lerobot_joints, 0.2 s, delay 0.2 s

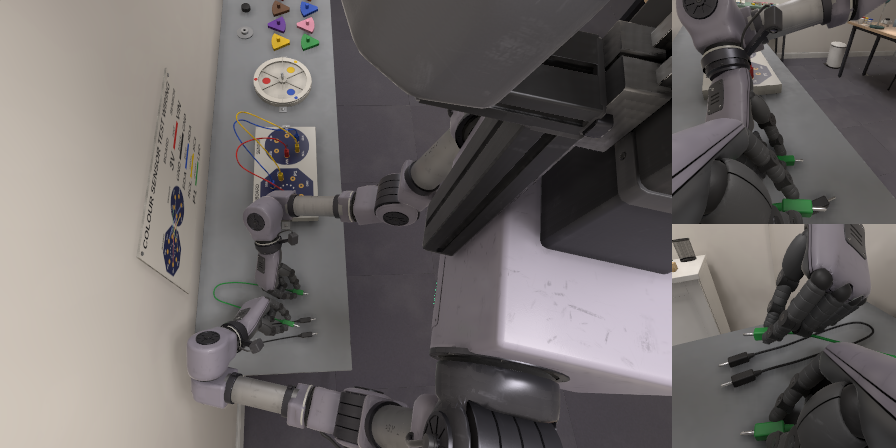R joints 8 -5 61 -146 90 119, 313 -10 813, -61 8 -79, 31 94 -15, 0, tips 14 37 124, 21 58 126, 5 44 73, -11 40 64, -27 38 58. L joints 7 2 72 -141 103 118, 311 79 861, -62 -2 -79, -22 96 15, 1, tips 15 -34 124, 21 -56 126, 5 -45 64, -12 -42 57, -28 -39 52. Torso joints 585. Base. Camera 214 196 1812, 3 -38 -92, -98 -21 6
{"right_j1.pos": 8.4, "right_j2.pos": -5.1, "right_j3.pos": 60.9, "right_j4.pos": -145.5, "right_j5.pos": 90.1, "right_j6.pos": 119.0, "right_grip.pos": 0, "right_thumb_x.pos": 14.4, "right_thumb_y.pos": 36.8, "right_thumb_z.pos": 124.4, "right_index_x.pos": 21.4, "right_index_y.pos": 57.8, "right_index_z.pos": 125.9, "right_middle_x.pos": 5.0, "right_middle_y.pos": 43.7, "right_middle_z.pos": 72.6, "right_ring_x.pos": -11.4, "right_ring_y.pos": 40.3, "right_ring_z.pos": 64.4, "right_little_x.pos": -27.1, "right_little_y.pos": 37.8, "right_little_z.pos": 58.3, "left_j1.pos": 7.4, "left_j2.pos": 1.7, "left_j3.pos": 72.0, "left_j4.pos": -140.8, "left_j5.pos": 103.2, "left_j6.pos": 118.4, "left_grip.pos": 1, "left_thumb_x.pos": 14.7, "left_thumb_y.pos": -34.4, "left_thumb_z.pos": 123.9, "left_index_x.pos": 21.2, "left_index_y.pos": -56.3, "left_index_z.pos": 125.6, "left_middle_x.pos": 5.0, "left_middle_y.pos": -44.5, "left_middle_z.pos": 64.3, "left_ring_x.pos": -11.6, "left_ring_y.pos": -41.6, "left_ring_z.pos": 57.4, "left_little_x.pos": -27.5, "left_little_y.pos": -39.3, "left_little_z.pos": 52.3, "t1.pos": 584.6, "forward.pos": 0.0, "left.pos": 0.0, "turn_left.pos": 0.0}

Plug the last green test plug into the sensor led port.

{"right_j1.pos": 5.7, "right_j2.pos": -5.4, "right_j3.pos": 71.7, "right_j4.pos": -145.4, "right_j5.pos": 96.8, "right_j6.pos": 121.9, "right_grip.pos": 0, "right_thumb_x.pos": 16.9, "right_thumb_y.pos": 43.2, "right_thumb_z.pos": 121.9, "right_index_x.pos": 20.3, "right_index_y.pos": 50.2, "right_index_z.pos": 122.5, "right_middle_x.pos": 5.0, "right_middle_y.pos": 43.7, "right_middle_z.pos": 68.6, "right_ring_x.pos": -11.4, "right_ring_y.pos": 40.3, "right_ring_z.pos": 60.5, "right_little_x.pos": -27.1, "right_little_y.pos": 37.8, "right_little_z.pos": 54.9, "left_j1.pos": 1.8, "left_j2.pos": 1.5, "left_j3.pos": 92.0, "left_j4.pos": -138.2, "left_j5.pos": 109.7, "left_j6.pos": 121.2, "left_grip.pos": 0, "left_thumb_x.pos": 16.7, "left_thumb_y.pos": -42.4, "left_thumb_z.pos": 121.9, "left_index_x.pos": 20.7, "left_index_y.pos": -48.8, "left_index_z.pos": 123.0, "left_middle_x.pos": 5.0, "left_middle_y.pos": -44.1, "left_middle_z.pos": 64.3, "left_ring_x.pos": -11.6, "left_ring_y.pos": -42.6, "left_ring_z.pos": 56.4, "left_little_x.pos": -27.1, "left_little_y.pos": -38.6, "left_little_z.pos": 53.0, "t1.pos": 584.8, "forward.pos": 0.0, "left.pos": -0.2, "turn_left.pos": 0.0}
